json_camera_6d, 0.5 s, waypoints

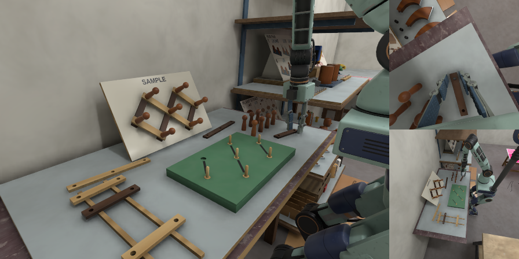R 411 -12 918, 11 90 42, 55 29 -78, 36. Base. Camera 1073, 0 -93 -36
{"arm": {"position": [0.411, -0.012, 0.918], "rotation": [0.826, -0.318, 0.466, 0.553, 0.293, -0.780], "gripper": 0.036}, "base": [0.000, 0.000, 0.000]}

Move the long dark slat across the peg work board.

{"arm": {"position": [0.409, -0.064, 0.901], "rotation": [0.826, -0.321, 0.464, 0.553, 0.296, -0.779], "gripper": 0.037}, "base": [0.000, 0.000, 0.000]}
